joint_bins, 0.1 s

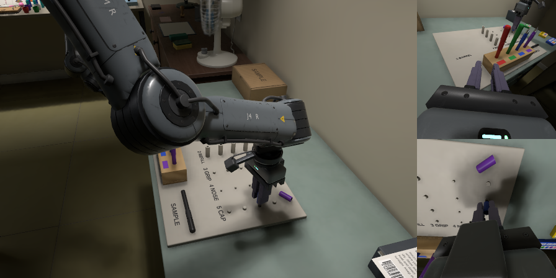R joints 23 29 -46 70 -62 -47 78, 416 -232 831, 0 0 -100, 29 -96 0, 14. L joints -22 45 -74 87 49 24 -150, 152 174 878, 77 -55 -34, -58 -81 0, 25. Torso joints 637. Base. Camera 176 -724 1409, 17 78 -60, 98 -20 0

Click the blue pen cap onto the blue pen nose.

124 129 131 144 114 122 143 0 128 128 128 128 128 128 128 67 128 128 128 128
